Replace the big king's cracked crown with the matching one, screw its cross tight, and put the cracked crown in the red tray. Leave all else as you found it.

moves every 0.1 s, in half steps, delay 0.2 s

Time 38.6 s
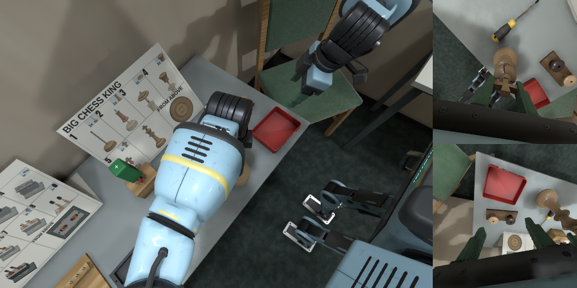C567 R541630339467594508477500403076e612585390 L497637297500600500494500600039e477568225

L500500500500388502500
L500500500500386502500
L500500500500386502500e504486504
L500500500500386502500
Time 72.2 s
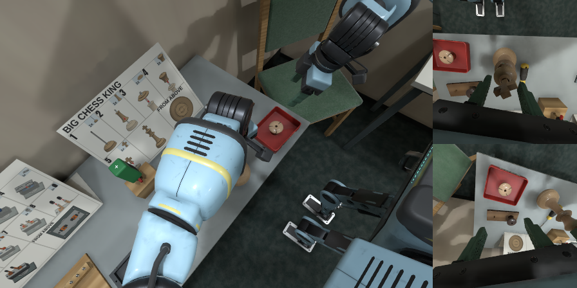C567 R542631340467594508476500403072e613586391 L498637297500600500428500431051e479563226

L500500500500438500500
hold
hold
L500500500500500500473
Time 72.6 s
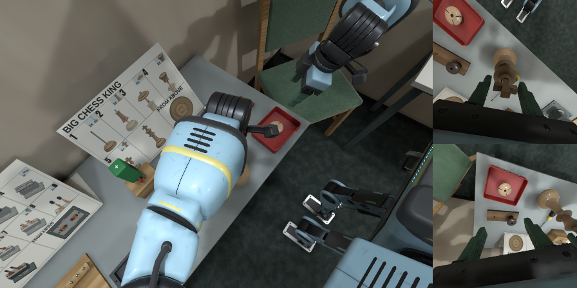C567 R542632340467594508476500403072e613586391 L498637297500600500476500403051e480560226

hold
hold
L500500500
L500500500500508500500
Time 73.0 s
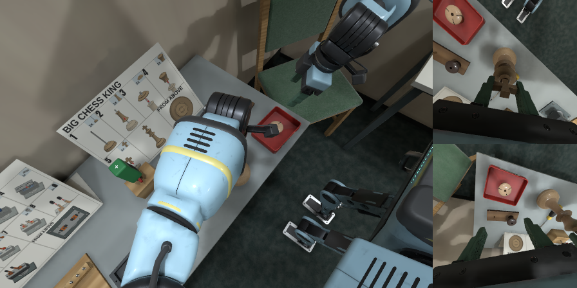C567 R542632340467594508476500403072e613586391 L497637297500600500477500403040e480560226

L500500500500544500500e496510496
L500500500500584500500
L500500500500602500500
L500500502500604500500e494514499
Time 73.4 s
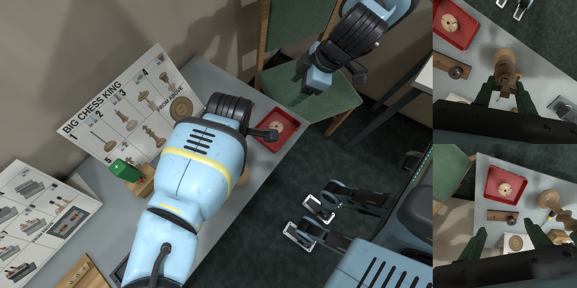C567 R542632340467594508476500403072e613586391 L497637297500600500464500407039e479561226

L500500502500606500500
L500500502500606500500e496516498
L502500502500606500500
L502500502500606500500
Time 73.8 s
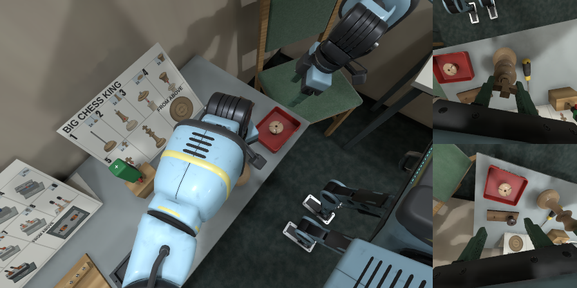C567 R542632340467594508476500403072e612586391 L497637297500600500409500458039e478564225

L502500502500606500500e496516500
L502500502498606500500
L502500502498606498500
L502500502498606498500e496514500
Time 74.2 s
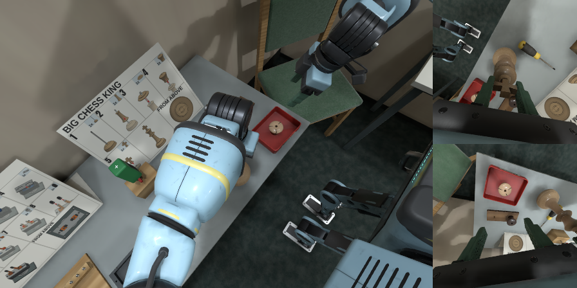C567 R542632340467594508476500403072e613586391 L497638297500600500406500535039e478566225

L502500502500606500500
L502500500500606500500
L502500502498606500500e498508502
L502500502498598500500
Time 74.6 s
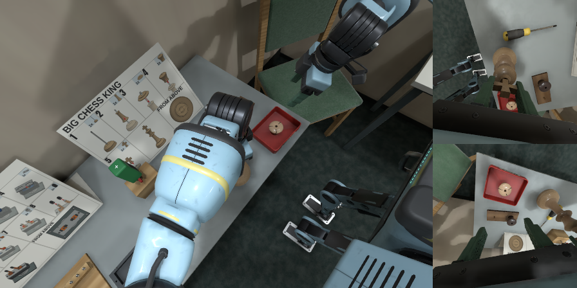C567 R542632340467594508476500403072e612586391 L497638297500600501458499591039e477569225

L500500502498562500500
L500500500500524500500
hold
hold
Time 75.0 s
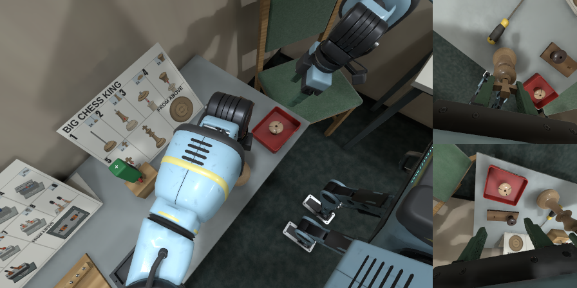C567 R542632340467594508476500403072e613586391 L497638297500600500523500597039e477570224

L502500502498500500515
L502500502498500500512
hold
hold
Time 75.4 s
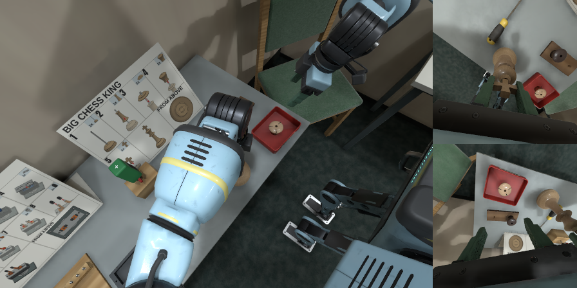C567 R542632340467594508476500403072e613586391 L497638297500600501524499597046e476570224

L500500500500492500500
L500500500500456500500e500500500
L500500500500416500500
L498500500500398502500e502490500
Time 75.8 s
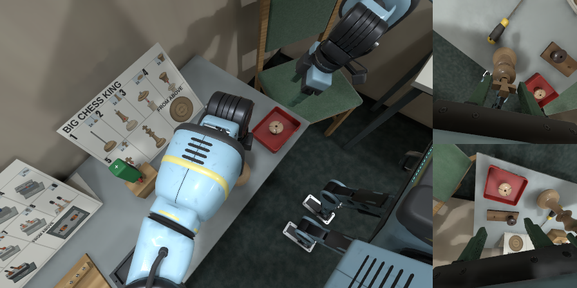C567 R542632340467594508476500403072e613586391 L498638297500600500518500598051e477570225

L500500498500396502500
L500500498500394500500e502492500
L500500500500394500500
L500500500500394500500e502492502
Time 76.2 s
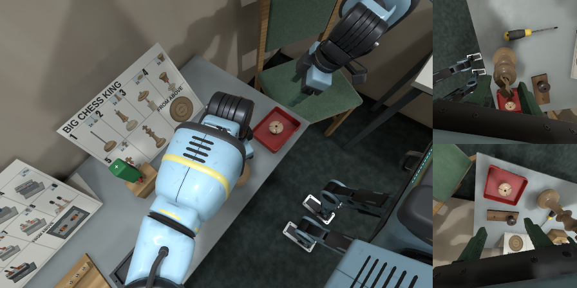C567 R542632340467594508476500403072e613586391 L498638297500600500447500585051e477568225

L500500500500394500500
L500500500500394500500
L500500500500394502500e502492502
L500500500500394502500
